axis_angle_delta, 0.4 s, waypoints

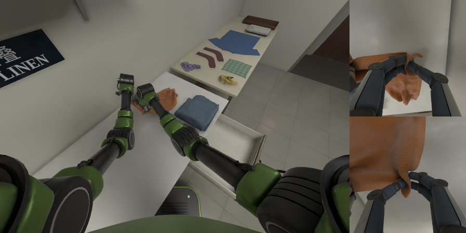R 646 212 968, 0 0 -100, -64 -76 0, 1, tips 0 -9 142, 12 10 144, -12 9 144. L 738 319 973, 0 0 -100, 80 60 0, 0, tips 0 7 141, 12 -9 144, -12 -10 145. Base. Head 0 55. Camera 108 2 1659, 57 0 -82, 0 -100 0

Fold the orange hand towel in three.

right position: 0.0 0.0 4.0; rotation: 0.14 -0.22 0.97 0.7; gripper: 0.0; thumb: 0.0 2.1 -1.3; index: 0.0 -1.9 -0.9; middle: 0.0 -1.7 -0.8
left position: 0.0 0.0 4.0; rotation: 0.51 -0.76 -0.41 0.1; thumb: 0.0 -2.1 -1.2; index: 0.0 1.8 -0.8; middle: 0.0 1.9 -0.9
base: 0.0 0.0 0.0
head: -0.2 0.0
